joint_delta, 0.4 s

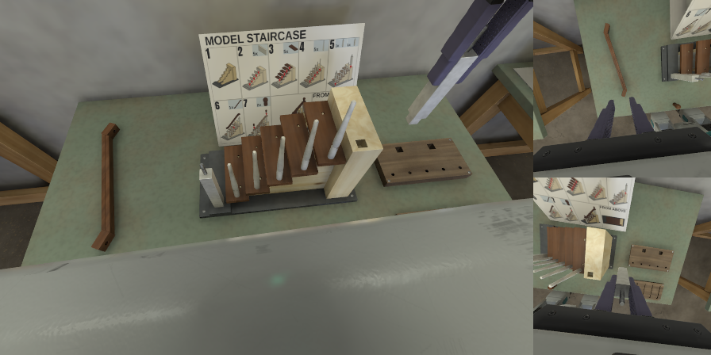R joints 114 66 -95 107 -76 103 44, 413 -336 1081, 1 -1 -100, -2 -100 1, 25. L joints 102 74 -80 109 -80 109 37, 390 380 1078, 0 0 -100, 0 -100 0, 35. Torso joints 385. Base. Head -8 62. Camera 134 -9 1335, 47 -6 -88, -14 -99 0

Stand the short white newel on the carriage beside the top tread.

R514403518579567469680475 L500500500501500500501500 E500500
